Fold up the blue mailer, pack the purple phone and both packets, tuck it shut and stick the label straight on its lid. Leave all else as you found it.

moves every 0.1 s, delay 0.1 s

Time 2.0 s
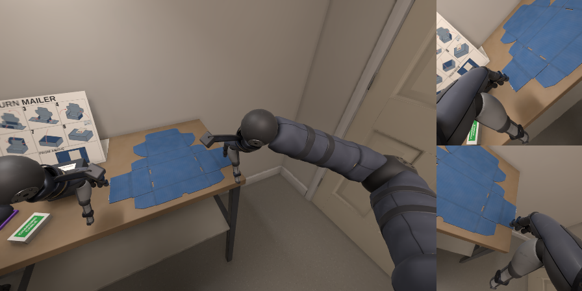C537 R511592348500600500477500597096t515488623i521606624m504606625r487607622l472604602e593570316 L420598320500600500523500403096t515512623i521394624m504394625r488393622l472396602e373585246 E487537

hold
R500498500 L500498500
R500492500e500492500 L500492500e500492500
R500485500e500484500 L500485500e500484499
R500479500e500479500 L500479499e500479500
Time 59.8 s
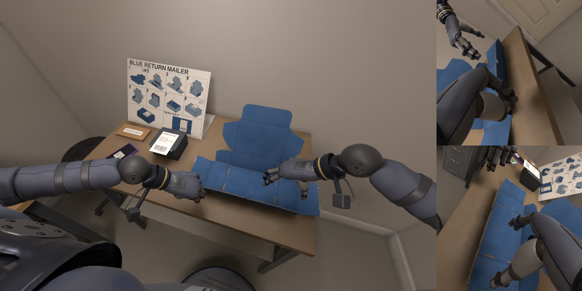C549 R552624314500600500411500546096t515488623i524605624m506606625r490540566l478539560e628579247 L481635311516597519402514515000t516453621i522449625m508452623r490460559l479460553e377575284 E517549

Lt503478485i501513494m495506496r500499497l500499498
Lt502486491i503509497m495502499l500499498
Lt501494496i503503500m496498502r499499498l500499498
Lt500512504i500494503m501494505r499499498l500499498
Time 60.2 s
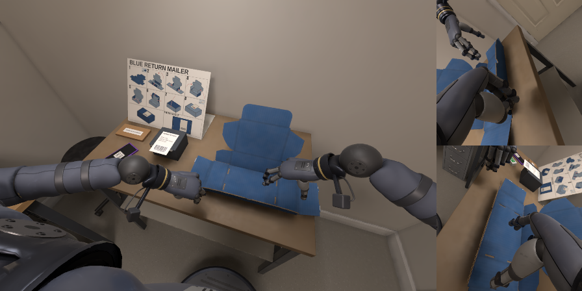C549 R552624314500600500411500546096t515488623i524606624m506606625r490540566l478539560e628579247 L481635311516597519402514515000t516446615i526454623m503454621r490459555l478458550e377575284 E517549

Lt499516506i501493502m501493504r499498500l500499500
Lm501496502r500499502l501501502
Lt500509503r500500504l501502504
Lt501490497i499504499m500506497r500501505l501502504
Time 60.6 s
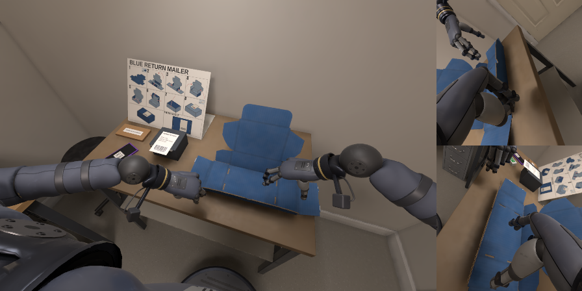C549 R552624314500600500411500546096t515488623i524606624m506606625r490540566l478539560e628579247 L481635311516597519402514515000t515458620i526449626m504448626r490457555l478457550e377575284 E517549

Lt504473488i496511494m500514491r500501503
Lt500509503i501496502m502499501r500502508l500502507
Lt499511504
Lm497497502
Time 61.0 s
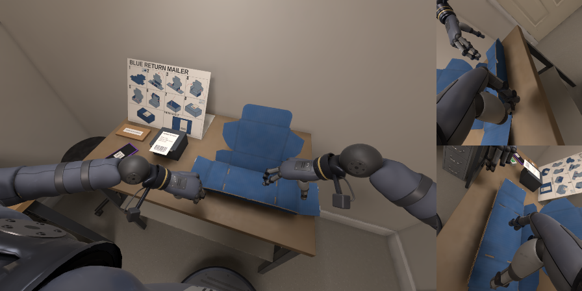C549 R552624314500600500411500546096t515488623i524606624m506606625r490540566l478539560e628579247 L481635311516597519402514515000t517454619i526451625m508451624r490459561l478460555e377575284 E517549

Li499499500
Li499500500
Lm500501500
Li500499500
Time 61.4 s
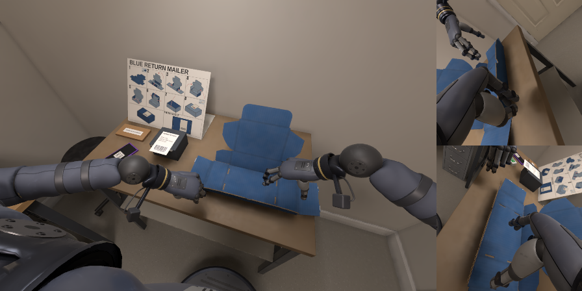C549 R552624314500600500411500546096t515488623i524606624m506606625r490540566l478539560e628579247 L481635311516597519402514515001t515465623i525449626m505448626r490460566l478461559e377575284 E517549

Lt500500501m501501499
Lt501490497i498507497m500507496r500500499l501500499
Lt504474489i496512494m499514491r500500497l501500497
Lt506464479i495516491m498518488
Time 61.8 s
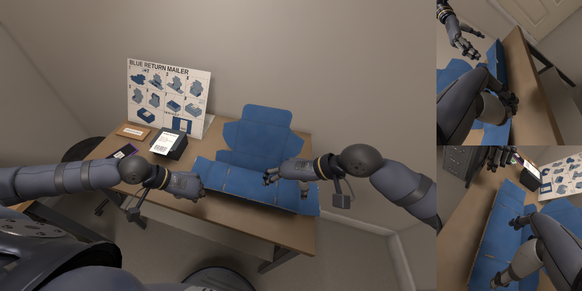C549 R552624314500600500411500546096t515488623i524606624m506606625r490540566l478539560e628579247 L481635311516597519402514515000t515462623i523454624m506452624r490460565l479461559e377575284 E517549

Lt506466480r500500497l501499497
R496501505t500510502i500494501m500494500e497498507 L500501500501501499500t505472485i497512493m498511493r500500497l501499497
R484507522i500488501m500488500 L501504501502502497500t503482490i498509495m498507495
R475515536500499500500t500509501i500487501m500488500 L502507502503503495500t501490495i500505497m498503498r500500497l500500498
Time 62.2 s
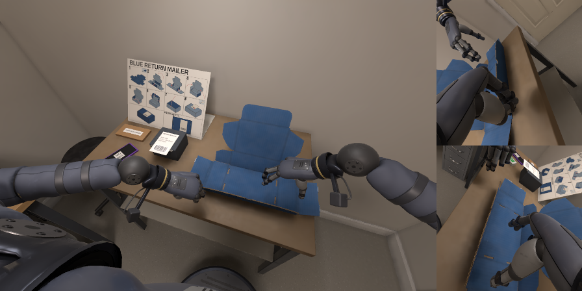C549 R550625316500600500411500546094t515493624i523602625m506602625r490540566l478539560e627579248 L482636311518596519402515516000t515458621i522453624m506455622r490460561l479460555e376575284 E517549

R472526536t500505500i500496500m500495500 L503509503504504494500t500498498i501501499m497499500r500499497l500500498
R476534528t500504500i500496500m500496500 L503509503505504494500t499506501i500496502m498496503l500500498
R484538516t500501500i500501500m500499500 L503508501505504494500t499507502i500496502m500496503r500499497l500499498
R491536507t500512501i500494500m500493500r500500499l501501499 L504508501504504494500i500498501r500499499l500499500
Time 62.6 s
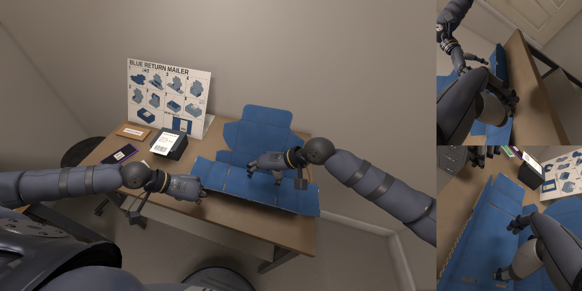C549 R539637330500600499411500545077t515500624i523592626m506593625r490540566l478539560e616586262 L483639312527593524405522522000t515461621i525450626m505451624r490459558l479460552e377576283 E517549

R495531501501500500500t500501500i500501500m500499500r500501500l501500500 L505511503504504494500t501493498i498505498m500504498r500499501l500499501
R498524500t500511500i500494500m500494499r500500499l500500499 L505514506503503494500t503476489i496512494m500512492l500500502
R499519501t500497499i500501500m500501500r500500501l500500501 L506516507502503493500t505465481i495516491m499517488r499499500l500500501
R501518499m500502501 L507515506502503493500t500506502i502493502m500495502r500501508l500502507
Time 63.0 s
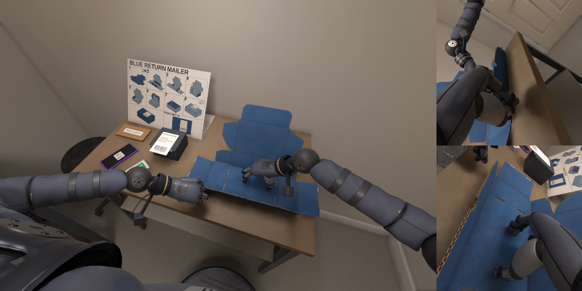C549 R537648332500600500411500545070t515504625i524589626m506588625r490540566l479539559e611593263 L486645314537589527409530529000t515459620i523455624m506454623r490458559l478459553e378580283 E517549

R502519498m500504501 L504510504t500507503m499494503
Ri500503500m500505501 Lt500507503i502495502r500501506
Lt500503502
R503519498i500504500m500506501 Lt500500501i500501500
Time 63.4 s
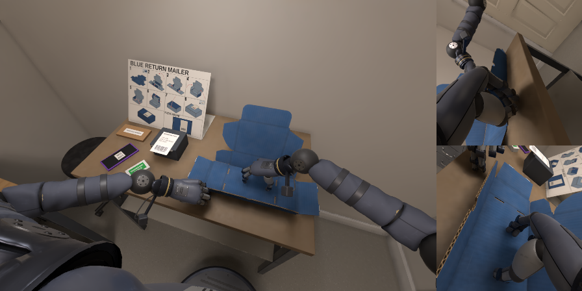C549 R537648333499600501411499545071t515502624i524588626m506588625r490540567l479539560e611593264 L487648316542586528411533531002t515464623i525447626m506448626r490459566l478461560e380585282 E517549

Ri500505500 Li499502499l501500500
Ri500505499m500507501 Lt500498500m500501500
Rt499502501i500506499m500508501 L501501504
L501501505t500498499i499502499m500502498
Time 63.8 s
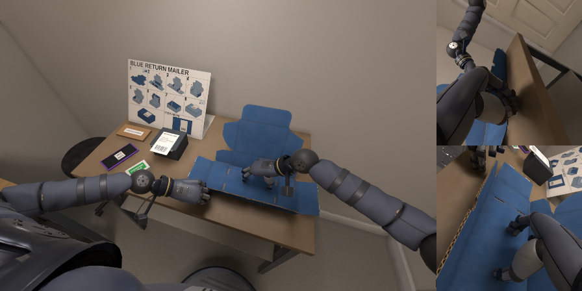C548 R537648333499600501411499545072t515502624i524590625m506588625r490540567l479539560e611593264 L487648316542586528411533531000t515463624i524449626m506449626r490460566l479461560e380585282 E517549

Ri500501500m500509501 Lt502483493i497510496m499509494r500500498l500500498
Ri500498500 Lt504469484i495517492m499516490r500500497l500500497
Rt499503501i500497501m500511502 Lt505466481i494518491m499516490r500500497l501500497
L501501503t504477488i496513494m500510494r500500497l501499497
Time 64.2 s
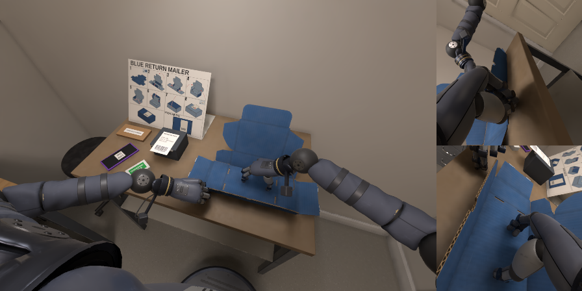C548 R537648333500600501411500545074t515502624i524593625m506588624r490540567l479539560e611593265 L488648317542586528411533531000t515456621i523452625m505454623r490460564l479461558e380586282 E517549

Rt499503501i500497501m500512502 L501500507t502486493i498509496m499506497r500500497
L502498515499500499500t501494497i498504498m499503499r500500497l500500498
Rt499500500i500499500m500510501 L504497522499501498500t499503500i499500500m501498501r500500497l500500498
Rt500505500i500497500m500502501r500500499l500500499 L505497525498501498500t499507502i500498501m502495503l500500498
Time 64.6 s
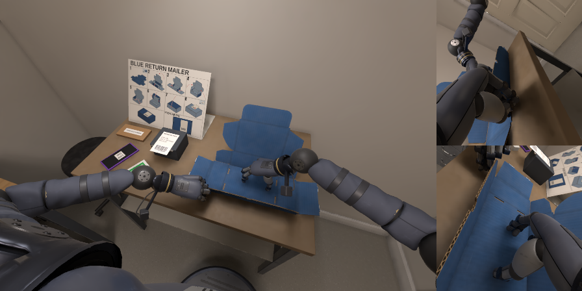C548 R537648333500600501411500545073t515502625i524593625m506588625r490540567l479539560e611593265 L488647320543586527411535531000t515455621i524451625m503455623r490460560l479461555e381586283 E517549

Rt500511500i500494500m500497500r500500497l500500497 L508497526496501498500m501496502r500499498l500499498
Rt500516500i499492500m500495500l501500497 L513497525493501499500t499504501l500499499e515511516
Rt500513501i500493501m500497501r500500497 L519497523490501500500i500501499r500499501l500499501
Rt500511501i500495501m500499501r500500497l501501497 L524498519487502501500t500490496i498507497m500505498l500500502
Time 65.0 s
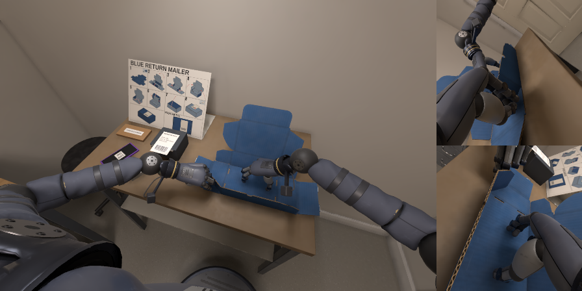C549 R537648333500600501411500545074t515501624i524592625m506588624r490540564l479539557e611593264 L493645330546587520413539530000t515461622i525450626m505451624r490459558l478460553e386592287 E517549

Rt500508501i500496501m500500501r500500497 L527499513485503501500t503474488i496513493m499512493
Rt500507500i500497500r500500497l500500498 L530500507485503502500t504467481i494517491m498516489r500499499l500500499
Rl500500498 L531500499487503503500t503477488i495510495m498511493r500499497l501499498
Rr500501498l500501499 L530502491490502504500t501487493i496505498m497506496
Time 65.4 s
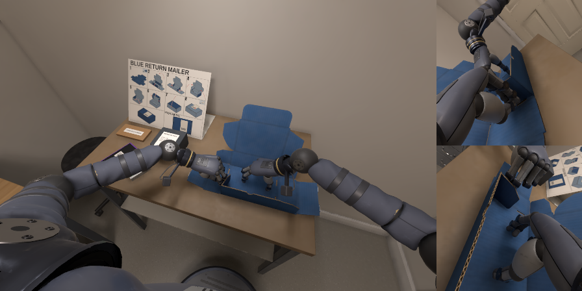C549 R537648333500600501411499545074t515501624i524591625m506587624r490540560l479540554e611593264 L504644333545590498413544525000t516455620i525454624m507453623r490458559l478459554e399598297 E517549

Rt500506501m500501501 L524503488493501504500t500495497i498502499m497502499r499499497l500499498
Rm500502501r499501500l500500501 L512502493496500502500t499504500i499498501m499498501l500500498
Rt500505501i500498501r499500502l500499502 Lt500508502i500497501m501496502l500499498
Lr500500501l500500501
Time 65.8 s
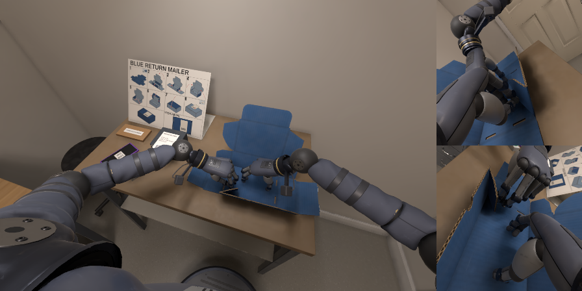C549 R536648333500600501411499545074t515501624i524592625m506587624r490541560l479541554e611593264 L512645328541591490412542522000t515457620i524452625m504453624r490457556l478458551e406600302 E517549

Rt500504500i500498500r500500502l501499502 Lr500501503l501501502
Rm500503501r500500502 Lt500498500i500501500m500501500r500501504l501502503
Rr500500502l500500502 Lt502481493i498508497m500509495r500501503
Rt500503501r500500502 L502502502t505467483i495515492m499516490r500500501l500500501
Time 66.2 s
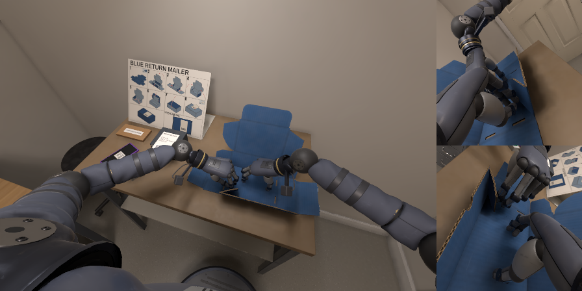C549 R537648333500600501411499545074t515501624i524592625m506588624r490541562l479539556e611593264 L512645328541591490412542522000t515461622i524452625m505451625r490458559l479460553e405600302 E517549

Rl500500501 Lt505468482i495516491m499515489r500499498l500499499
Lt503480489i496511495m499510494l500499498
Rl501500501 L501502502t501488493i499508496m498506496r500499497
Rr500500501 Lt499496497i500504498m497501499l500499498
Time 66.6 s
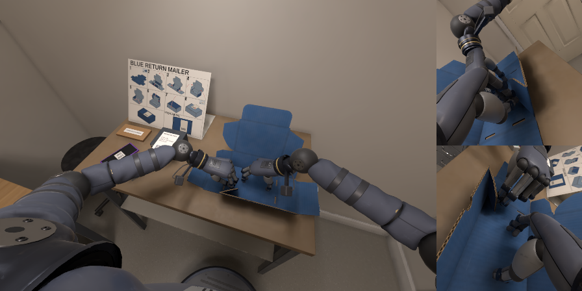C549 R537648333500600501411500545074t515501624i524592625m506587624r490541564l478539558e611593264 L512645328541591490412542522000t517454620i525452625m507454623r490457558l478459552e406601302 E517549

Lt498504501i499498501m498498502r500499498l500499498
L492500507503500499500t499509502i500496502m501495503r500499498
L476499517507498497500t499508502r500500501l501500501e481491492
L464495523506496500500r500501503l501501503
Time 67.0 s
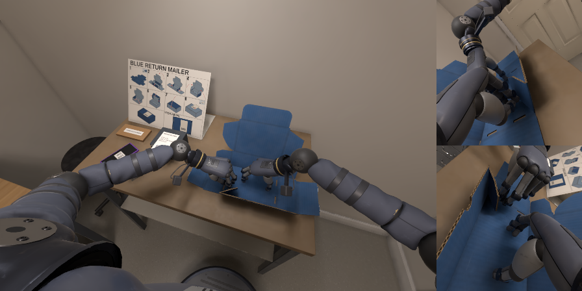C549 R536648333500600501411500545074t516501624i524592625m507587624r490541565l479540558e610593264 L509645330542590493413543523000t515458620i525450626m504451625r490456555l478458550e404600301 E517549

L462489524501493506500t500496499i499503499m500503499r500502504l501502504
L467485526496491508500t503479492i496511495m500511494
L473485531494491507500t505466482i494518490m499517488r499500500l501500500
L480489538493491502500t505472485i495515492m501513491r500499497l500499498
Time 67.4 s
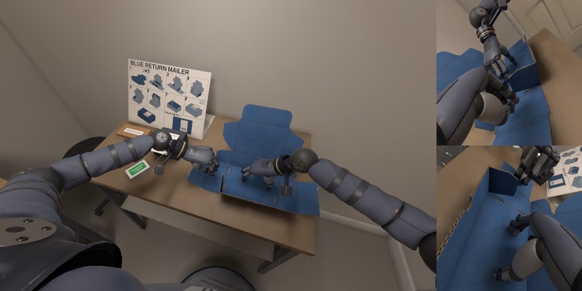C549 R537648333500600501411500545074t515501624i524592625m506587624r490541565l479540558e611593265 L493639341536593498408536513000t514454619i524453625m503454623r490458559l479460554e395592299 E517549

L490493544494492496500t503484491i497510495m501508495
L499499548495492493500t501492496i499508497m499505498l500499498
L504504548495492492500t498500499i500504499m498500500r500499498l500499498e525511515
L509509547495490492500t497508502i499498501m498496502r500499498e529513515
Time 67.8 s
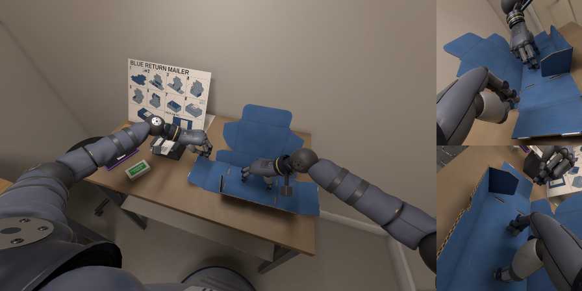C549 R537648333500600501411500545074t515501624i524592625m506587624r490541565l479540558e611593264 L489636359542590494409542498000t516452619i526452625m505455623r490457556l478458551e399592303 E517549

L513514545495489492500t497511503i500497501m500495503e533515514
L512514533496491494500r500501502l501501501e527511511
L507508516t498508502r500501503l501501503
L502503505t500496498i499504499m500503498r500501504l501501504
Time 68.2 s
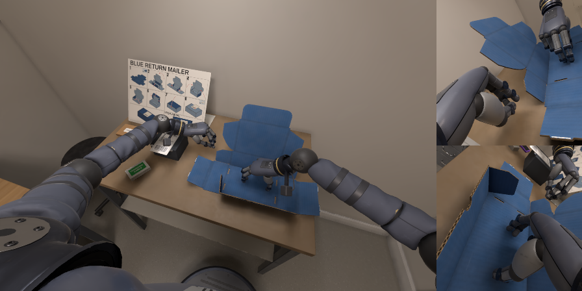C549 R536648333500600501411500545074t516501624i524592625m507587624r490541565l479540558e611593264 L493641375553585495416551483000t513461621i525449626m504450626r490457556l478459551e412598309 E517549

Lt503478491i496512495m500511493
L501502502t505466482i494518490m499517488r499500500l500500501
Lt504472485i495514492m501513491r499499497l500500498e501504498
Lt503485492i497509496m501508495e505510495
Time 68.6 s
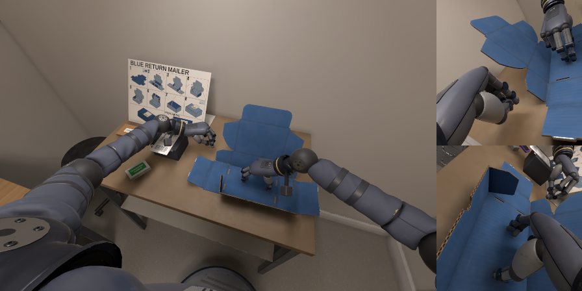C549 R537648333500600501411500545074t515501624i524592625m506587624r490541565l479540558e611593264 L494641375552585495416551483000t515450618i523453624m504454623r490458559l479459554e412598309 E517549

Lt501494496i500508497m499505497l500499498e508514493
L501501502t498502499i501504499m498501500r500499498l500499498e510514493
Lt496510502i499498501m498497502r500499498e511514493
Lt497512503i500496501m501495503e512514494
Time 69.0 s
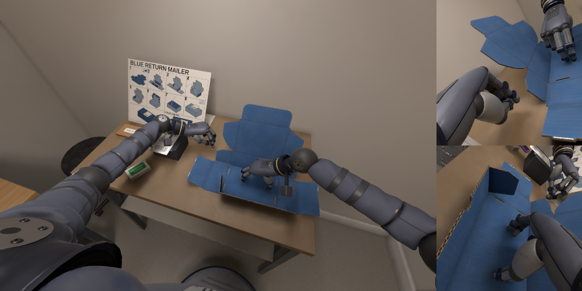C549 R537648333500600501411500545074t515501624i524592625m506587624r490541565l479540558e611593264 L494640375552585495416551483000t515452618i525452625m504455623r490457556l478458551e415603307 E517549

Re500503497 Lr500501502l501501501
Lr500501503l501501503e505504498
L501502503i501498501m500499501r500501504l501501503
Lt501486495i499505498m499507496r500501503l501501503
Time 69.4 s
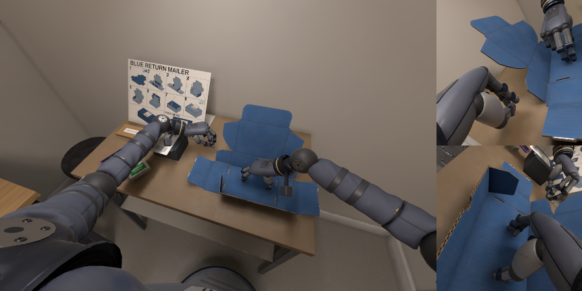C549 R537648333500600501411500545074t516501624i524592625m507587624r490541565l479540558e611592265 L494641375552585495416551483000t513462620i524452625m505450625r490458557l478459552e419607305 E517549

Lt504471487i496512494m499515491l500500501
Lt506466482i494517491m499517488r500500499l500500499
L508507498500498501500t504477488i495508495m499513491r500499497l500499498
L520516490501494504500t501486493i497504498m498510494l500499498
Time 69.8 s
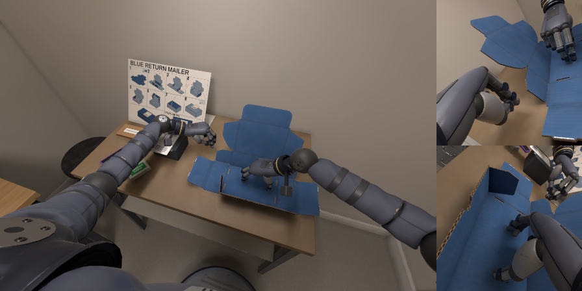C549 R537648333500600501411500545074t516501624i524592625m507587624r490541565l479540558e611592265 L494641375552585496416551483000t515454619i523456623m507452624r490458559l478459553e419607305 E517549

L520519481502493503500t500494496i500502499m497505497r500499497l500499498
L507512474504493499500t499502500i501499501m496501500l500499498
L498505469507494496500t498509502i501496502m497498502r500499498l500499498
L498498467510495494500r499500500l501500500
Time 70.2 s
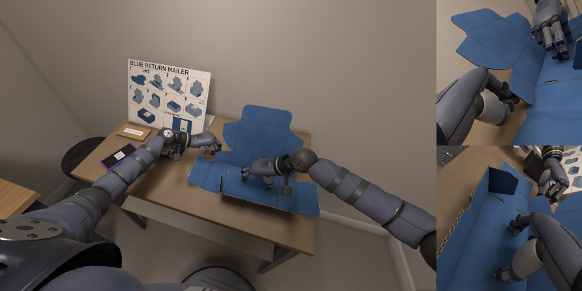C549 R536648333500600501411500545074t516501624i524592625m507587624r490541565l479540558e611592265 L499646365551586505417550477000t514455619i525452625m504451625r490457556l478458551e415612296 E517549

L506494469512495494500m500499501r500501502l501501502
L515493472511495495500t501495499i499502499m500503498r500501504l501502503
L523495477509494498500t503478491i497510495m500511493l501501503e495505481
L530498483506493502500t506466482i495516491m499517488r500500501l500500501e500503493
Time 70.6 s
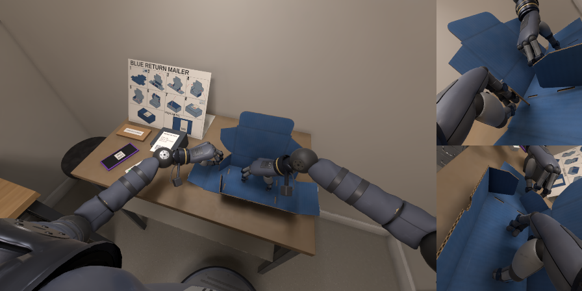C549 R537648333500600501411500545074t516501624i524591625m507587624r490541565l479540558e611592265 L503643352556580524423560480000t514460620i524454624m504451625r490458558l478459553e408617279 E517549

L532500490502493505500t505471484i496512493m500514490r500499498l500499498e512508498
L529501498499492507500t504481490i498506496m500510494e526516497
L525503504497491509500t502489494i501505498m498507496r500499498e536520495
L521505508495489511500t500497498i502501500m497502499r500499498l500499498e542520495
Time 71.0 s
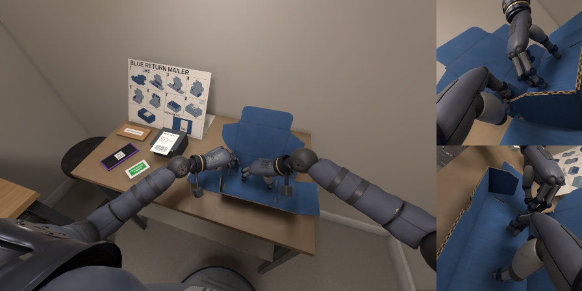C549 R537648333500600501411500545074t515501624i524591625m507587624r490541565l479540558e611592265 L515643348546583532421554472000t515455619i524454624m508452624r490457557l478459551e413621277 E517549

L517505510494489511500t499506501i500495502m497498501r500499498e541515497
L510504507496494507500t500509502i501494502m502497502e525508499
L503503504m501497502r500501502l501501502
Li500499500r500502503l501501503
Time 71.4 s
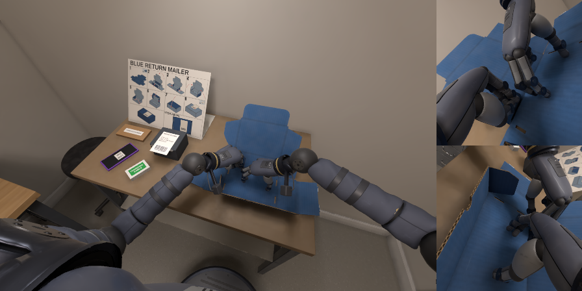C549 R536648333500600501411500545074t516501624i524592625m507587624r490541565l479540558e611592265 L520644351532590531419542460000t515460620i526450626m505451625r490456555l478458550e428627275 E517549

Lt501486495i497508497m499506496r500502504l501502504
Lt504471486i494516492m499514490r500501502l500501502
Lt505467482i494517491m499516489r500500499l500500499
L497501500501502498500t504475485i497513493m499513491r500499499l500499499
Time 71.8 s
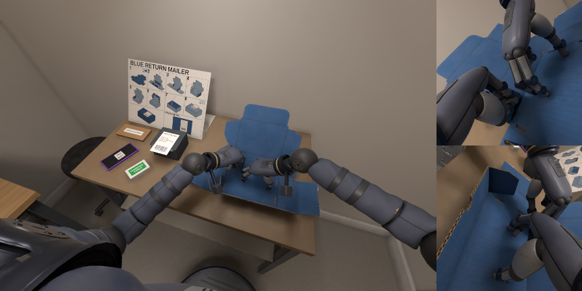C549 R537648333500600501411500545074t515501624i524592625m507587624r490541565l479540558e611592265 L520644351531590531419542460000t514455619i521452625m506453623r490458559l478460554e428627275 E517549

L489498495504507493500t501491495i502504498m498500498r500500502l501500502
L481496494505510489500t499513501i504486502m498485502r500501504l500501504
L477495497503510489500t498523503i504480503m499481503l501503504
L475494501502509491500t498522504i503483503m500481504r500502504l501502503e461475509
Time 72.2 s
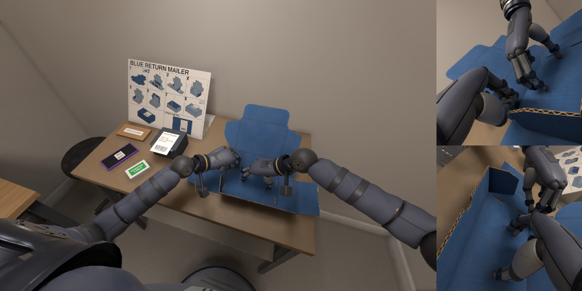C549 R537648333500600501411500545074t515501624i524592625m506587624r490541565l479540558e611592265 L514642348545584532420554471000t515458618i523444626m505445624r490459561l478460556e417623276 E517549

L473491506498507496500t499513503i501491500m500490502l501501503e474482505
L473487508494505502500t500504502r500501503
L481486504492502508500t501500502m500500499
L490488499491499513500i500500499m501501499r500499501l500499501
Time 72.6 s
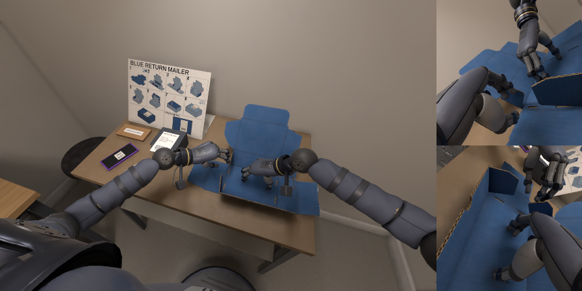C549 R537648333500600501411500545074t516501624i524591625m507587624r490541565l479540558e611592265 L503637349549584524419554477031t513477623i525431627m505431627r490461565l479462559e403614280 E517549

L495489496490497515500i499501499r500499501
L496489496490496515500t501499500
L494490497491497516500t501499500
L491491498492500515500
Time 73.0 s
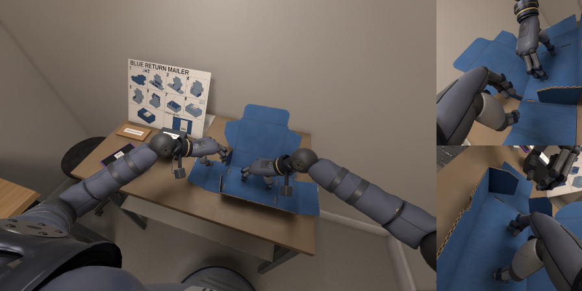C549 R536648333500600501411500545074t516501624i524591625m507587624r490541565l479540558e611592265 L499632346529595513411531467029t514475624i524432626m506432626r490460566l479461560e400608287 E517549

L485497501493506510500m500501500
L480503503495512505500t501499501i500501500
L479507505498516500500
L480509507499517496500
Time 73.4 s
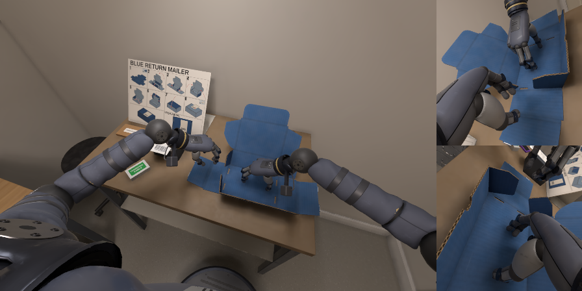C549 R536648333500600501411500545074t516501624i524592625m507587624r490541565l479540558e611592265 L490631345517599503404517476027t515475624i524433626m506432626r490460566l479461560e398602293 E517549

L481511508500517494500
L482511508500517494500
L482511507500517494500
L482511508500517494500
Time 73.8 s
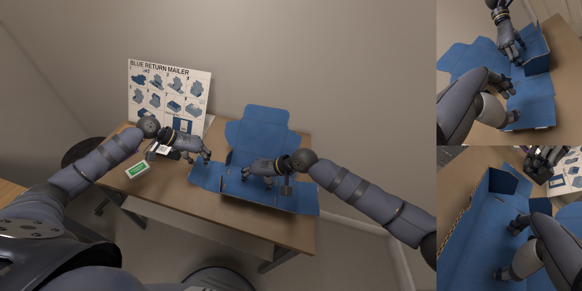C549 R537648333500600501411500545074t516501624i524592625m507587624r490541565l479540558e611592265 L482635347526597498403526502026t515474625i524433626m506432626r490460566l479461560e396600292 E517549

L482511508500517495500
L483510507500516495500
L490507505500510497500
L498503503500503499500
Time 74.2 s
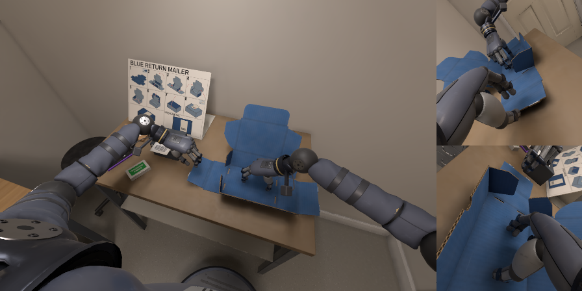C549 R537648333500600501411500545074t516501624i524591625m507587624r490541565l479540558e611592265 L474638349533594491409534524026t515474625i524433626m506433626r490460566l479461560e399601295 E517549

hold
hold
L503510502
L505518501
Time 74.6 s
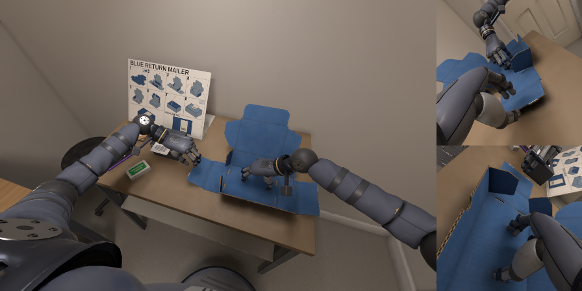C549 R537648333500600501411500545074t516501624i524591625m507587624r490541565l479540558e611592265 L474639349533594491410535525026t515474625i524433626m506433626r490460566l479461560e400601295 E517549

L506521500
L506519500500501500500
L504512501
L502505502
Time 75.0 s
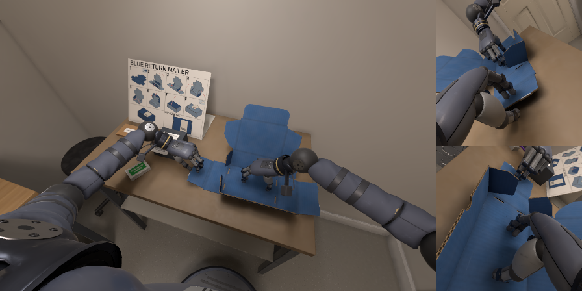C549 R537648333500600501411500545074t516501624i524591625m507587624r490541565l479540558e611592265 L476647348533594491410535526026t515474625i524433626m506433626r490460566l479461560e402604295 E517549

hold
hold
L507500501t500495500i500506500m500506500
L514498499500500502500
L516493498501500505500t500495500i500506500m500506500
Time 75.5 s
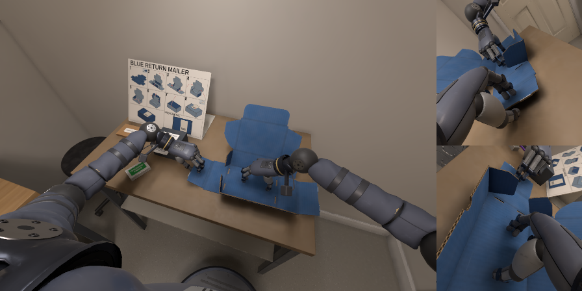C549 R537648333500600501411500545074t516500624i524591625m507587624r490541565l479540558e611592265 L478647348533594491410534526021t515472625i524436626m506435626r490460566l479461560e403605295 E517549

L515489498502500509500t500499500i500506500m500506500
L515488498503500511500i500506500m500506500
L516488498503500512500i500506499m500506499
L517490497503500512500i500507499m500506499
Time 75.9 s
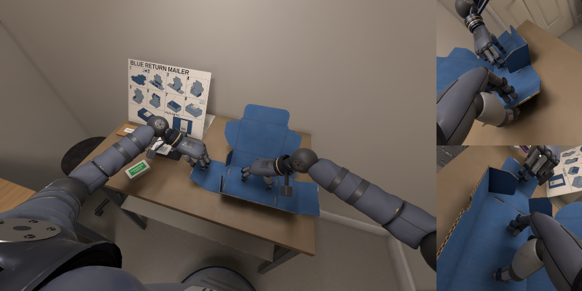C549 R537648333500600501411500545074t516500624i524591625m507587624r490541565l479540558e611592265 L484642346519598495406520527013t515471625i524443626m506443626r490460566l479461560e404603298 E517549

L517493497503500512500t500496499i500502500m500501499
L517497497503500512500t501486496i498504498m500504497r500500499l500500499
L517501498503500513500t502475492i497508496m499508495r500500497l500500497
L516503498503500513500t503471488i497511494m499511494
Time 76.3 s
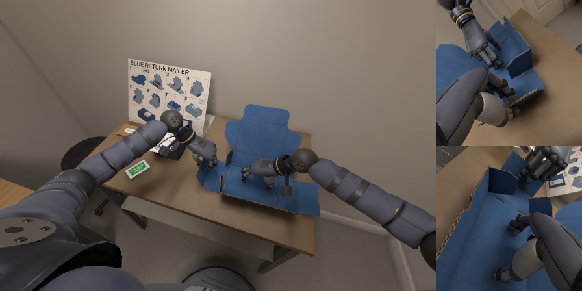C549 R537648333500600501411500545074t516500624i524591625m507587624r490541565l479540558e611592265 L490639344500600500404500528003t516467624i523449624m506448623r490460565l479461559e408601303 E517549

L516503498503500511500t502476490i498509496r500500497l501500497
L512502499502500506500t503475490m500507497r500500497l501499497
Lt503475489
Lr499500497l500500498
